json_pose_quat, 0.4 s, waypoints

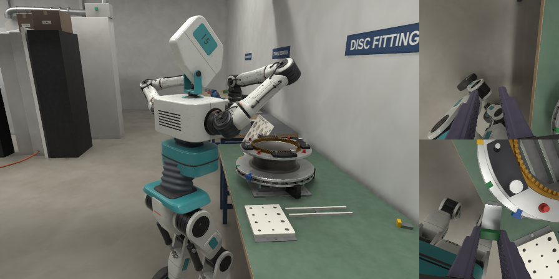R 270 -79 320, 0 0 -100, 27 -96 0, 29. L 281 261 314, 0 0 -100, 87 -49 0, 32. Base. Camera -704 -953 665, 65 71 -28, 73 -68 -1
{"right": {"position": [0.270, -0.079, 0.320], "rotation": [0.001, 0.991, 0.136, 0.000], "gripper": 0.029}, "left": {"position": [0.281, 0.261, 0.314], "rotation": [0.001, 0.863, 0.505, 0.001], "gripper": 0.032}, "base": [0.000, 0.000, 0.000]}

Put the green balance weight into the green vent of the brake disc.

{"right": {"position": [0.255, -0.031, 0.235], "rotation": [0.000, 0.997, -0.081, 0.002], "gripper": 0.023}}
